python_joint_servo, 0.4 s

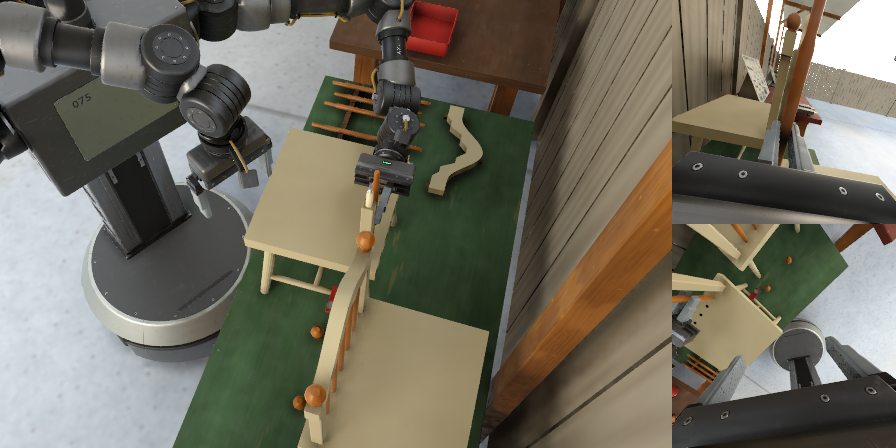R joints 155 -11 -134 89 -25 63 -157, 456 30 534, 0 0 -100, 0 -100 0, 110. L joints 73 68 -99 111 16 16 -105, 571 236 371, 53 -85 0, -85 -53 0, 13. Torso joints 555. Base. Camera 981 -229 1375, -38 34 -86, 66 75 1
right.servo_j([2.700, -0.186, -2.334, 1.561, -0.443, 1.104, -2.736])
right.gripper.move(0.110)
left.servo_j([1.280, 1.183, -1.728, 1.935, 0.286, 0.286, -1.833])
left.gripper.move(0.013)
torso.move(0.555)
base.move(0.000, 0.000, 0.000)

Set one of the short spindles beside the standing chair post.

right.servo_j([2.699, -0.187, -2.335, 1.559, -0.443, 1.105, -2.737])
left.servo_j([1.260, 1.174, -1.732, 1.920, 0.302, 0.295, -1.845])
left.gripper.move(0.000)
